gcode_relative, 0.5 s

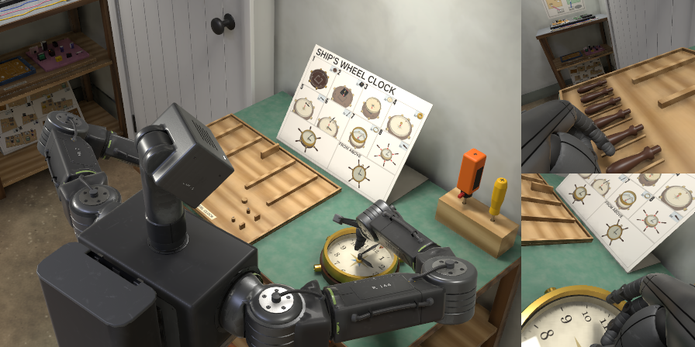R 560 -94 875, -7 20 -98, 95 30 0, 26, tips 13 26 104, 20 88 105, 5 42 105, -8 34 55, -18 33 50. L 525 386 845, 46 -11 -88, -23 -97 0, 12, tips 13 -22 104, 13 -56 105, 5 -37 62, -9 -33 55, -18 -33 50. Base. Camera -530 -652 2054, 61 48 -63, 61 -79 -1

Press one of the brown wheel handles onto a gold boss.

T1 G91 G1 X0.6 Y0.6 Z-0.3 A-0.2 B-0.4 C0.4 S20.0
T1 M100 (thumb) 0.2 6.4 0.0
T2 G91 G1 X-0.1 Y0.5 Z-0.6 A0.0 B0.0 C0.0 S12.4
